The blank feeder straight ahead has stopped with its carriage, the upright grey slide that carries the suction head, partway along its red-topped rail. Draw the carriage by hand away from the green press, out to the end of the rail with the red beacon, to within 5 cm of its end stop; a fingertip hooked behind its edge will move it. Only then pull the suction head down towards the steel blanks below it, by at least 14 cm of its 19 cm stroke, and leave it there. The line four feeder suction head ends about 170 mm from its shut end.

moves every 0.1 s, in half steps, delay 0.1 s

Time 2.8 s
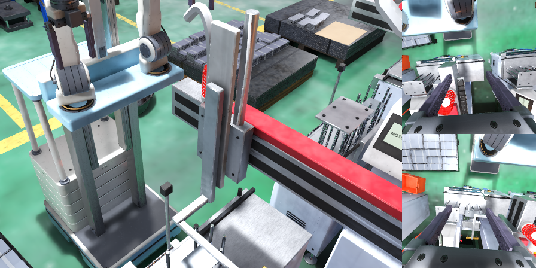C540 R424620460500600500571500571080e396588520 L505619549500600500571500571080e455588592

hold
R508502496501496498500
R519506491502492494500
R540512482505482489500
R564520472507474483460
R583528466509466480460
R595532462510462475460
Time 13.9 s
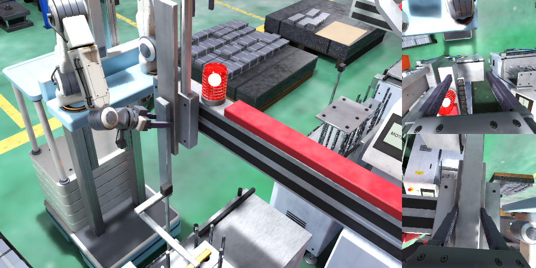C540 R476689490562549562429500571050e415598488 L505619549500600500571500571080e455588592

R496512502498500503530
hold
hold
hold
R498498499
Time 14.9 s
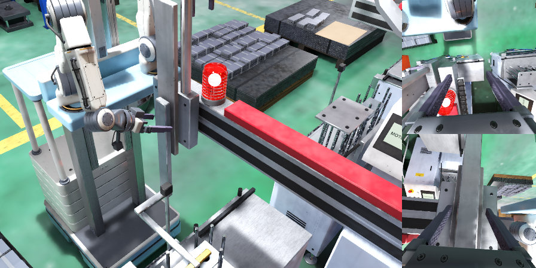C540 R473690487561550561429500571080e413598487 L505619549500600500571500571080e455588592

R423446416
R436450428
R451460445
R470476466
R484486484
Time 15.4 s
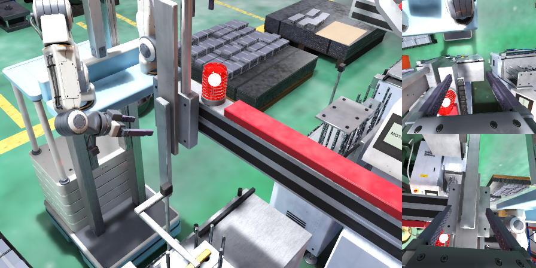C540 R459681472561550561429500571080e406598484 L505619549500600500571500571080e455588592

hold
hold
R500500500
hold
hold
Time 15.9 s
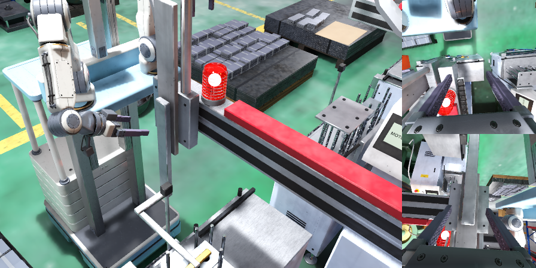C540 R457679470561550561429500571080e405598484 L505619549500600500571500571080e455588592

hold
hold
hold
hold
hold
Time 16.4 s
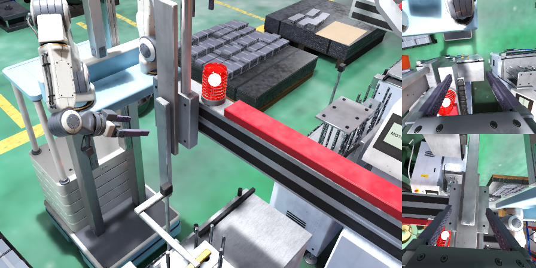C540 R457679470561550561429500571080e405598484 L505619549500600500571500571080e455588592

done
